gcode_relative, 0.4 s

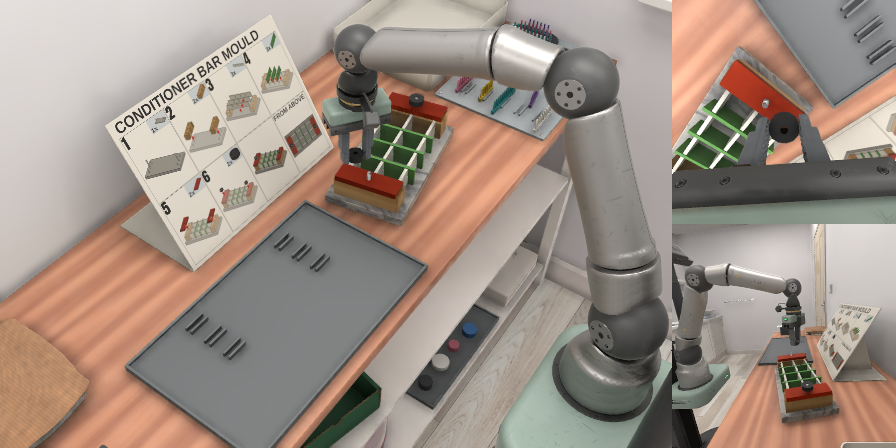R 580 -33 135, 0 0 -100, 55 83 0, 31. Camera -25 836 1062, 41 -55 -72, -80 -60 0

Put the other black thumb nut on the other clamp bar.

G91 G1 X-18.0 Y-12.3 Z-14.9 A-0.1 B-0.1 C11.6 S0.1
